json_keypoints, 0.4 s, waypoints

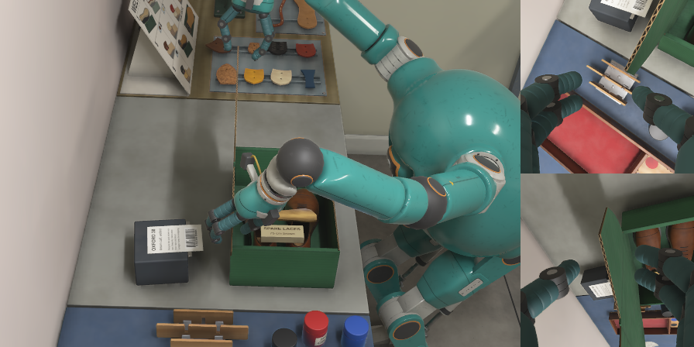R 531 -120 333, 20 18 -96, -90 42 -11, 48, tips 0 -33 146, 12 32 146, -12 32 147. L 647 388 296, 36 -31 -88, -92 -28 -28, 44, tips 0 31 146, 12 -30 147, -12 -30 147. Base. Camera 833 1269 1231, -19 -72 -67, -98 21 5
{"right": {"points": [507.3, -141.6, 448.3, 562.3, -134.5, 336.5, 500.7, -106.1, 328.9], "thumb": [0.0, -33.3, 145.7], "index": [11.5, 31.9, 146.4], "middle": [-11.5, 32.2, 146.7]}, "left": {"points": [604.2, 425.5, 401.1, 618.2, 379.5, 286.7, 676.6, 397.1, 304.4], "thumb": [0.0, 30.9, 145.9], "index": [11.5, -29.8, 146.6], "middle": [-11.5, -29.8, 146.6]}, "base": [0.0, 0.0, 0.000]}

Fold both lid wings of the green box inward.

{"right": {"points": [511.4, -140.7, 440.0, 563.4, -133.4, 327.5, 505.8, -107.4, 320.6], "thumb": [0.0, -28.3, 145.7], "index": [11.5, 27.9, 146.4], "middle": [-11.5, 28.2, 146.8]}, "left": {"points": [603.9, 420.4, 394.5, 618.9, 374.6, 280.8, 673.3, 389.4, 297.2], "thumb": [0.0, 25.8, 145.9], "index": [11.5, -25.8, 146.6], "middle": [-11.5, -25.8, 146.6]}, "base": [0.0, -0.1, 0.000]}
